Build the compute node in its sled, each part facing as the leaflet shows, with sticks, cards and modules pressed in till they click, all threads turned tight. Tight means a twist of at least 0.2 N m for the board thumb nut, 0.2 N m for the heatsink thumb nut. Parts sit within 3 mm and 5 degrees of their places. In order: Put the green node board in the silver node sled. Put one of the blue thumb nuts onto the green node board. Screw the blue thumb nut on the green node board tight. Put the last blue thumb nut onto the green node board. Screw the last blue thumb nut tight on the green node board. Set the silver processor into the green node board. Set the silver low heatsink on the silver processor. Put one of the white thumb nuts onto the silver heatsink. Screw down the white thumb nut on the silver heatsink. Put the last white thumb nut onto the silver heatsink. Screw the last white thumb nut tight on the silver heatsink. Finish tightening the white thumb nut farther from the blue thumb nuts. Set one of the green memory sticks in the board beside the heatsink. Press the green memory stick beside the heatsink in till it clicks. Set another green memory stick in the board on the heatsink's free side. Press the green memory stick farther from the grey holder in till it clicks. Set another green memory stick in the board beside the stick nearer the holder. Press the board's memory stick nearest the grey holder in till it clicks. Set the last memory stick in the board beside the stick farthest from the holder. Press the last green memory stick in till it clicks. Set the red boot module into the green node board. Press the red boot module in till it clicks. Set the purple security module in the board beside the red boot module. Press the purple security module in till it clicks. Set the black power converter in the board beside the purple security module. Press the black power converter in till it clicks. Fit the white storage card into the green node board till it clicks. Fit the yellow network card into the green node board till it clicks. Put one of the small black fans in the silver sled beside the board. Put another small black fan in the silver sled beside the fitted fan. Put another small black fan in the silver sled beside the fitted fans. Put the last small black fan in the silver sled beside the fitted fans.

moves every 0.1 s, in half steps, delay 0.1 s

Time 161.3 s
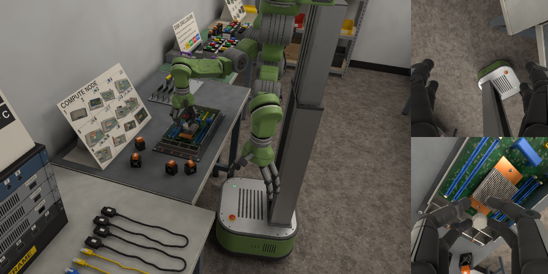C535 R484689554504600502593495536021t518482646i518518646m482519647r482481647e538635604 L543667440500600500427500568126t518574647i518426647m482426647r482574647e559629512

R502502501501500503500
R503506503502500505500
R503512503501500507500r500510497
R501516503m500490497
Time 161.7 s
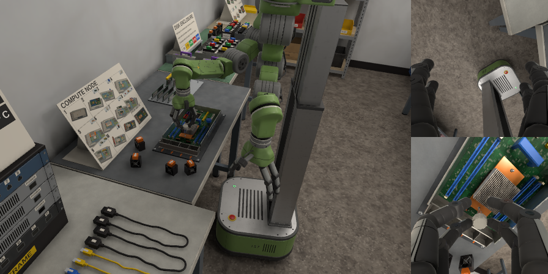C535 R484690554502600503593497536021t518482646i518518646m482519647r482481647e539636604 L543667440500600500427500568126t518574647i518426647m482426647r482574647e559629512

R504518502
R502516501
R502510501
hold
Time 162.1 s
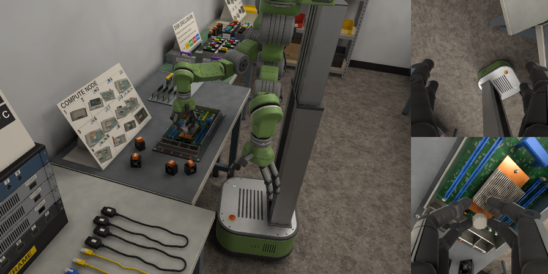C535 R484694554501600503593498536021t518482646i518518646m482519647r482481647e540637604 L543667440500600500427500568126t518574647i518426647m482426647r482574647e559629512

hold
Rt500497500i500503500m500494497r500506497
Rt500495500i500505500m500496497r500503497
Rm500497497
R502498501m500498498r500502498
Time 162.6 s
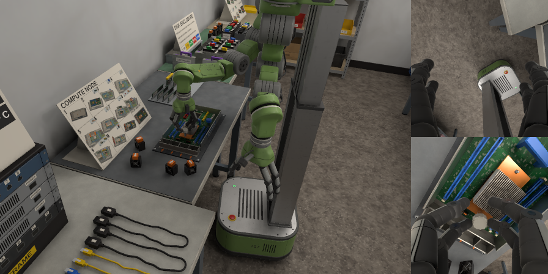C535 R484694554501600503593498536027t518478646i518521646m482519646r482481646e540638604 L543667440500600500427500568126t518574647i518426647m482426647r482574647e559629512

Rm500498499r500501499
R504492495498500499500m500499499
R507488490497500501500m500499500r500499500
R509492484495500502500m500501500
R512498483495494502500t500502500i500498500m500499501r500500501
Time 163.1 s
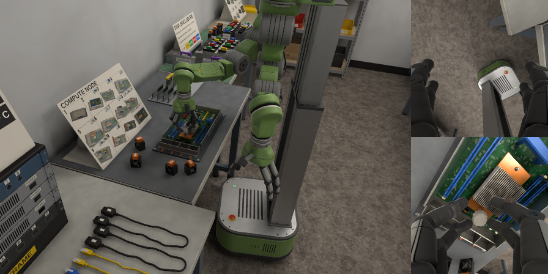C535 R484693552501600502593499536031t518477646i518523646m482519645r482481645e540637604 L543667440500600500427500568126t518574647i518426647m482426647r482574647e559629512

R508500491497460501500t500508500i500495500m500498501r500502501
R503498497500420500500t500504500m500498501r500502501
R502498501500402500500t500504500i500495500m500497501r500503501
R503500503498400499500t500504500i500495500m500496500r500503500
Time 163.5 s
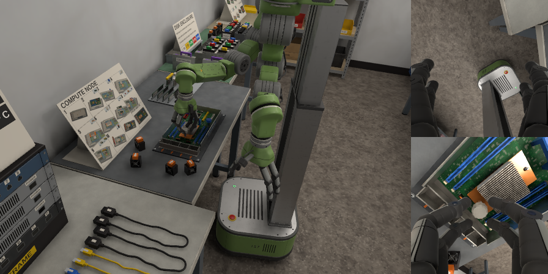C535 R485693550500600500578500562022t518482646i518520646m482518646r482481646e541637603 L543667440500600500427500568126t518574647i518426647m482426647r482574647e559629512

R503500503498400499500i500495500m500496500r500504500
R501498503500400500500t500508497i500487495m500487495r500513495
R502498501500398500500t500501500i500498500m500499500r500501500
R502500501500400500500t500507497i500489496m500489496r500510496
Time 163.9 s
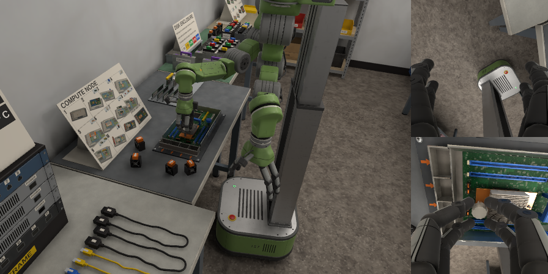C535 R485693550500600500504500600006t518488645i518510644m482510644r482489644e540634603 L543667440500600500427500568126t518574647i518426647m482426647r482574647e559629512

R502498501499400502500t500516493i500479489m500479489r500521490
R503498503497400501500t500498502i500504502m500504502r500497502
R503498503500398500500
R501500503500400500500t500496503i500505504m500504504r500496504
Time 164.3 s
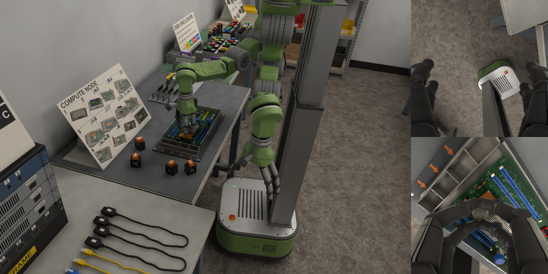C535 R485693550500600499442500581000t518493644i518505643m482505643r482494643e541633604 L543667440500600500427500568126t518574647i518426647m482426647r482574647e559629512

R502500501500400500500t500503501i500499502m500499502r500502502
R502502501500404500500t500505500m500496500
R502500501500436500500t500506500i500495500m500494500r500506500
R502498501500480500500t500504499i500495498m500494498r500506498
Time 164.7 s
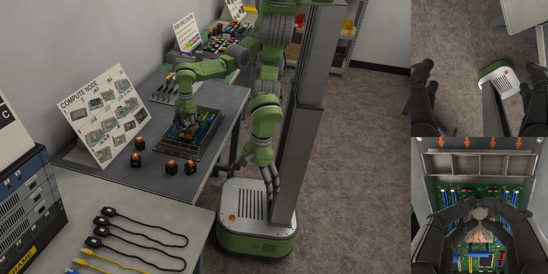C535 R485693550500600500402500520002t518491647i518509647m482509647r482491647e541630604 L543667440500600500427500568126t518574647i518426647m482426647r482574647e559629512

R501498503500542500500t500514492i500479488m500479488r500522487
R502498501500592500500t500526484i500463475m500463475r500538474
R502498501499612502500t500528481i500460471m500460471r500540470
R502496501499616502500t500530479i500458467m500458467r500542467
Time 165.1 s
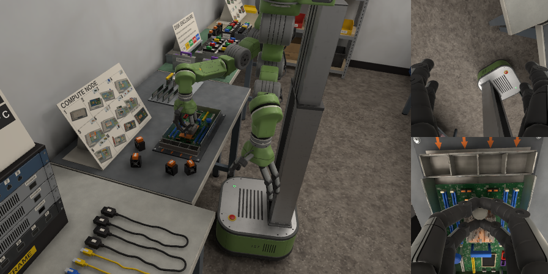C535 R485694550501600500410501543000t519495646i518505645m482505645r482495645e540631603 L543667440500600500427500568126t518574647i518426647m482426647r482574647e559629512

R502496501500616500500t500533475i500456461m500455461r500545461
R502496501500616500500t500534474i500455459m500454459r500546459
R502496501500616500500
R502496501500616500500
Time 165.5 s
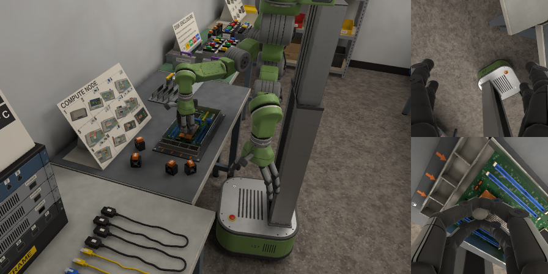C535 R485694550500600500475500597000t519496645i518504645m482505645r482496645e541634604 L543667440500600500427500568126t518574647i518426647m482426647r482574647e559629512

R502496501500616500500
R502496501499616502500
R504498502499618502500
R504498502500618500500
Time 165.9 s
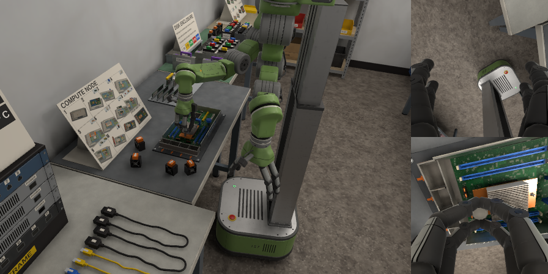C535 R485694550500600499566501575000t519496645i518504645m482505645r482496645e541638604 L543667440500600500427500568126t518574647i518426647m482426647r482574647e559629512

R502498501501616498500
R502496501500616500500
R504496502500616500500
R504498502500616500500
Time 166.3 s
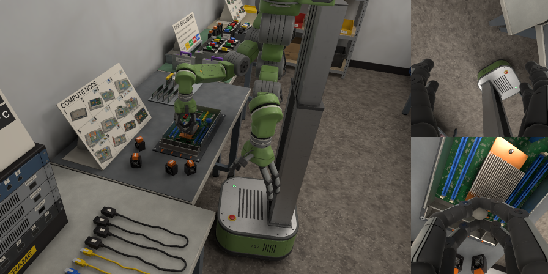C535 R485694550500600500600500507000t519496645i518504645m482505645r482496645e541639603 L543667440500600500427500568126t518574647i518426647m482426647r482574647e559629512

R502498501500616500500
R502498501500616500500
R502498501500616500500
R502498501500616500500
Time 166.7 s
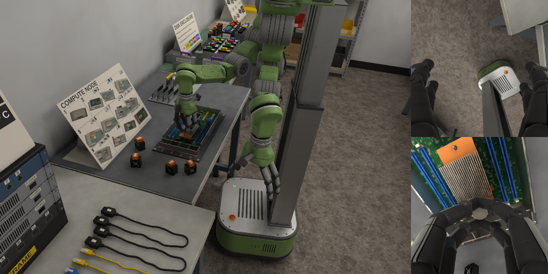C535 R485694550500600500561500421000t519496645i518504645m482505645r482496645e540641603 L543667440500600500427500568126t518574647i518426647m482426647r482574647e559629512

R502498501500616500500
R502496501500616500500
R502496501500616500500
R504498502500616500500
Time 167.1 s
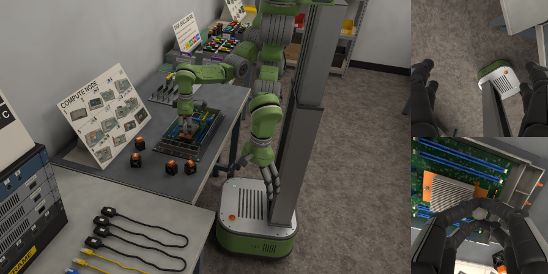C535 R485694550500600501479501402000t519496645i518504645m482505645r482496645e540642603 L543667440500600500427500568126t518574647i518426647m482426647r482574647e559629512

R504498502500616500500
R502498501500616500500
R502498501499616502500
R504498502499610502500i500455460m500455460r500545460
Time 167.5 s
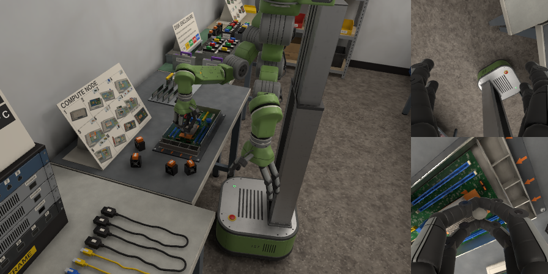C535 R485694550501600501411501454000t519496645i518504645m482505645r482496645e540643603 L543667440500600500427500568126t518574647i518426647m482426647r482574647e559629512

R504498502500572500500t499525483i500464473m500464473r500536473
R502498501500530500500t499506495i500487492m500487492r500512492
Rt500492501i500507501m500507501r500493501
R504498502500502500500t500491501i500510501m500509501r500490501
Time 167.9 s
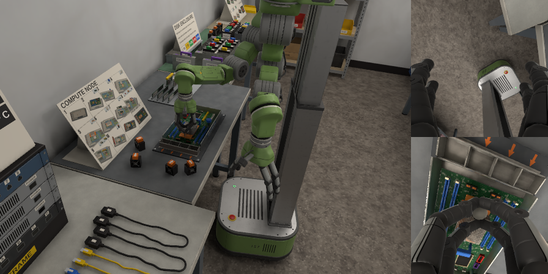C535 R485694550501600500400501496000t518495645i518504645m482505645r482496645e540644603 L543667440500600500427500568126t518574647i518426647m482426647r482574647e559629512

hold
hold
R501498503500450500500
R501496503500402500500
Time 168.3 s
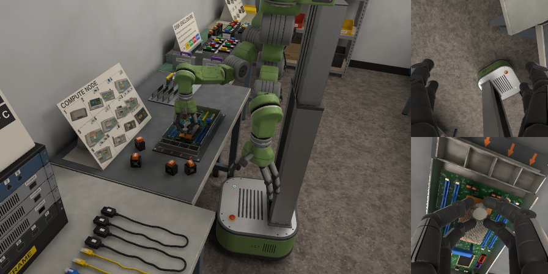C535 R485694550501600500400501492012t519486646i518514646m482514646r482486646e540644603 L543667440500600500427500568126t518574647i518426647m482426647r482574647e559629512

R501496503500386500500
R502498501500384500500
R502498501500384500500
R504498502500384500500
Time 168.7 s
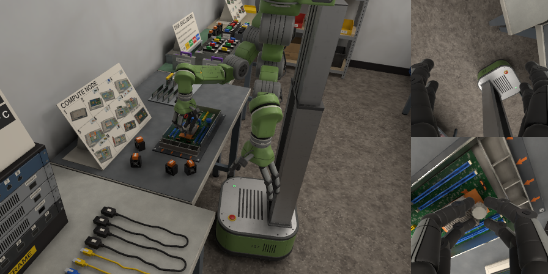C535 R485693550500600501432501426013t519486646i518514646m482514646r482486646e540643603 L543667440500600500427500568126t518574647i518426647m482426647r482574647e559629512

R504498502498384499500
R502498501498384499500
R501498503500384500500
R501498503500384500500
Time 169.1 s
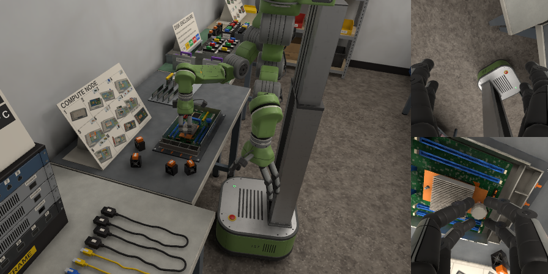C535 R485693550500600500524500403013t519486646i518514646m482514646r482486646e540641603 L543667440500600500427500568126t518574647i518426647m482426647r482574647e559629512

R502498501500384500500
R504500502499384502500
R504498502499384502500
R501498503500384500500
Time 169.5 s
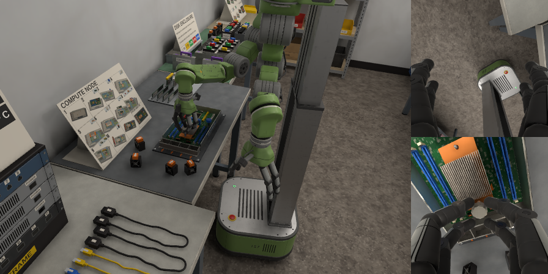C535 R485693550500600500590500456013t519486646i518514646m482514646r482486646e541640603 L543667440500600500427500568126t518574647i518426647m482426647r482574647e559629512

R501498503500384500500
R502498501500384500500
R502498501500384500500
R504500502500384500500
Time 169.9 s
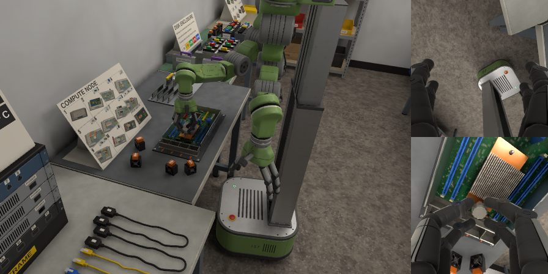C535 R485693550500600500595500531013t519486646i518514646m482514646r482486646e540639603 L543667440500600500427500568126t518574647i518426647m482426647r482574647e559629512

R503500503499386502500
R501498503499384502500
R502498501500384500500
R502498501500384500500
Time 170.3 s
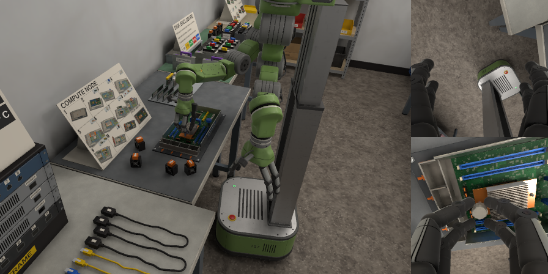C535 R485693550500600500537500593013t519486646i518514646m482514646r482486646e541637604 L543667440500600500427500568126t518574647i518426647m482426647r482574647e559629512

R502498501500384500500
R501498503500384500500
R503498503498384499500
R504498502498384499500t500502500i500498500m500498500r500502500
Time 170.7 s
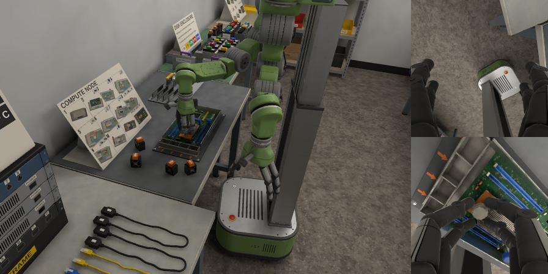C535 R485693550500600500443500582013t519486646i518514646m482514646r482486646e541633604 L543667440500600500427500568126t518574647i518426647m482426647r482574647e559629512

R502500501500384500500t500504500i500496500m500495500r500505500
R502500501500392500500
R502500501500428500500t500504500i500496500m500495500r500505500e498480499 Le499502497
R503500503500476500500t500504500i500496500m500495500r500505500
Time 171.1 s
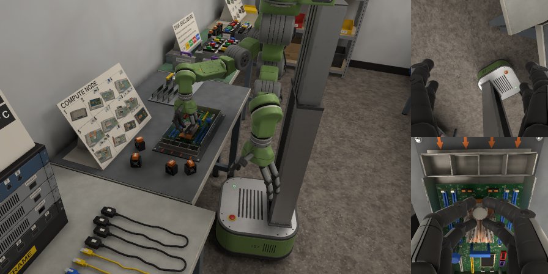C535 R485693550501600500402501522007t519489646i518511646m482511647r482489647e540631603 L543667440500600500427500568126t518574647i518426647m482426647r482574647e559629512

R501498503499540502500t500504500i500496500m500495500r500505500
R501500503500592500500t500504501i500496501m500495500r500500499
R502500501500614500500t500502500i500498500m500498499r500501499
R502498501500616500500t500514493i500480489m500478488r500522489
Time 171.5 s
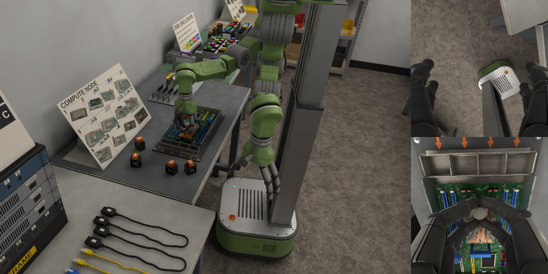C535 R485694550501600500409501542000t519493647i518508647m482507647r482493647e540631604 L543667440500600500427500568126t518574647i518426647m482426647r482574647e559629512

R504498502500616500500t500528482i500462472m500460471r500540473
R502498501499616502500t500536472i500453456m500451455r500548457
R502496501499616502500i500454458m500452456r500546458
R502496501500616500500t500534474i500454459
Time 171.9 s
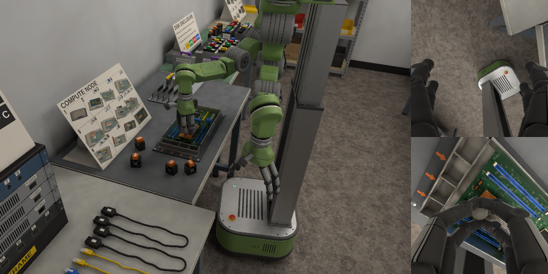C535 R485694550500600500474501597000t519496646i518505645m482505646r482496645e541634604 L543667440500600500427500568126t518574647i518426647m482426647r482574647e559629512

R502496501500616500500r500545459
R502496501500616500500t499533474
R502496501500616500500
R504496502500618500500
